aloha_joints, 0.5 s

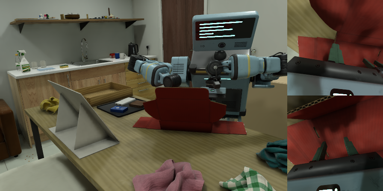R joints -31 136 64 113 -76 77 -118, 483 -211 23, -1 -1 -100, -1 100 -1, 52. L joints 141 11 -95 90 94 -86 79, 540 -12 96, 23 -1 -97, 0 -100 1, 0. Torso joints 287. Base. Camera 1561 56 475, -90 -35 -27, -35 93 -6
[2.465, 0.185, -1.649, 1.565, 1.633, -1.498, 1.377, 0.00, -0.541, 2.373, 1.122, 1.966, -1.335, 1.338, -2.056, 0.47, 0.287, 0.000, 0.000, 0.000]

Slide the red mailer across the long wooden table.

[2.446, 0.183, -1.663, 1.564, 1.626, -1.486, 1.379, 0.00, -0.484, 2.236, 1.084, 2.044, -1.347, 1.363, -2.111, 0.46, 0.287, 0.000, 0.000, 0.000]
